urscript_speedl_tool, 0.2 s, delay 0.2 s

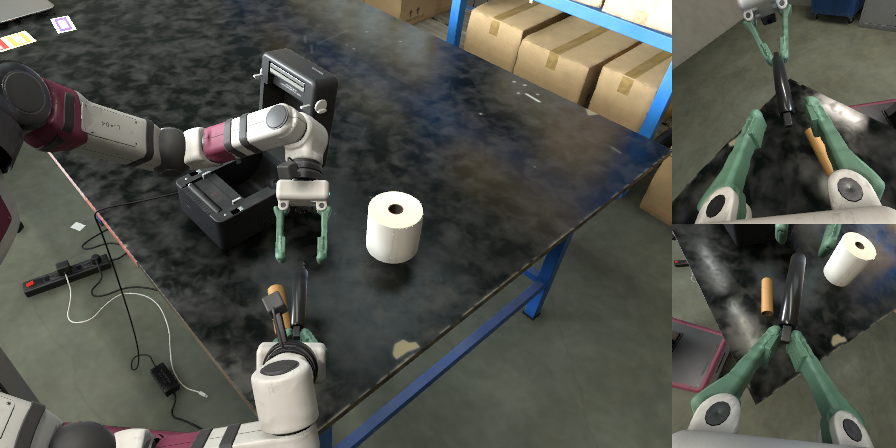R -51 704 478, 0 64 77, 100 0 0, 8. L -50 680 632, -1 49 -87, -100 0 1, 50. Camera 864, 1 70 72, 100 -1 0

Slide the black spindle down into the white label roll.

speedl(in_tool([0.000, 0.000, 0.000, 0.00, 0.00, 0.00]), a=5) # right
rq_move(254) # right
speedl(in_tool([-0.006, 0.004, 0.068, 0.01, 0.01, -0.01]), a=5) # left
rq_move(154) # left
